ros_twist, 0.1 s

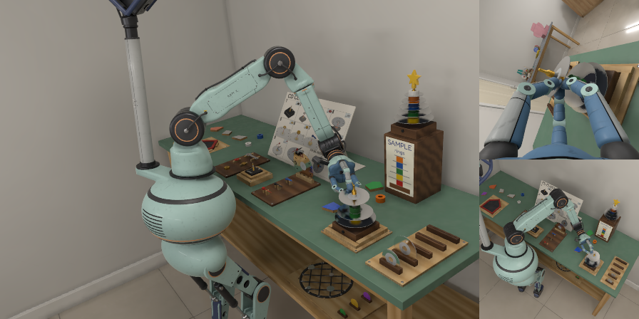R 132 -526 122, -70 -69 -20, 14 14 -98, 0, tips 0 -8 146, 5 4 146, -6 4 146. Base. Camera -850 -1127 742, 62 68 -39, 68 -71 -15

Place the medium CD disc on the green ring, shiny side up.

twist: {linear: {x: 0.002, y: 0.001, z: -0.084}, angular: {x: 0.00, y: 0.00, z: 0.00}}
gripper: {position: 0.001}
thumb: {thumb_x: 0.000, thumb_y: -0.016, thumb_z: 0.011}
index: {index_x: 0.016, index_y: 0.011, index_z: 0.018}
middle: {middle_x: -0.024, middle_y: 0.017, middle_z: 0.018}
cmd_vel: {linear: {x: 0.000, y: 0.000}, angular: {z: 0.00}}
